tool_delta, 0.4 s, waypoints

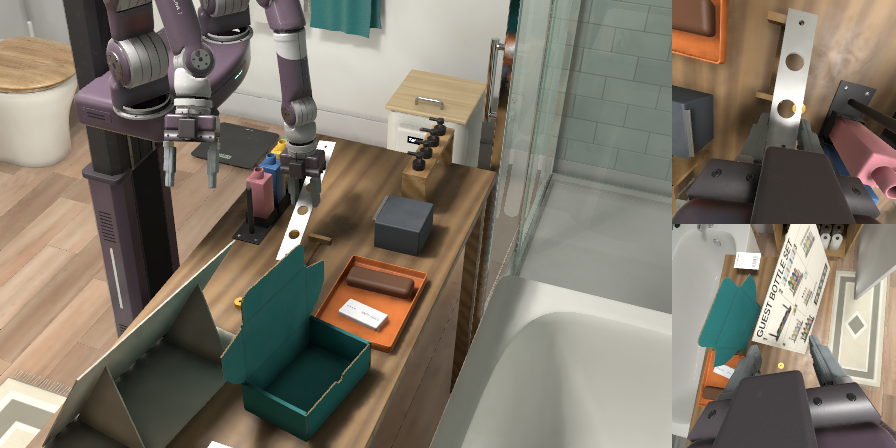R -276 955 1396, -4 84 -55, -100 0 8, 69. L -76 1218 1706, 4 99 -11, -94 8 33, 41. Base. Camera 2145, 0 60 80, 100 0 0

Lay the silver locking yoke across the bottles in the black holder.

R499501498500500500500 L403545421503517501485 B500500500
